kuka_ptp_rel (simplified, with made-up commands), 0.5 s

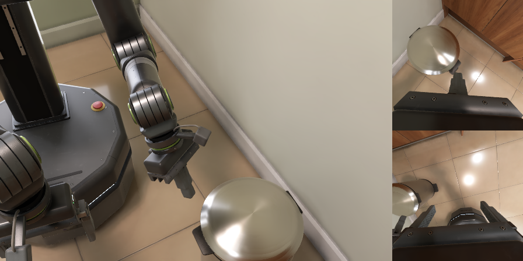R joints 58 -22 49 -7 -105 29, 596 75 638, 0 0 -100, 0 -100 0, 110. L joints 8 12 105 -1 -91 44, 504 327 529, 36 20 -91, 65 -76 9, 0. Torso joints 467. Camera 932 204 1232, -62 21 -75, 32 95 0

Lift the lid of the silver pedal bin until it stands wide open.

R: PTP_REL {A1 0.06, A2 -0.01, A3 -0.12, A4 0.00, A5 0.05, A6 0.04}
L: PTP_REL {A1 -0.80, A2 -10.94, A3 -11.98, A4 -20.34, A5 17.50, A6 19.33}
L: GRIP(0.2)
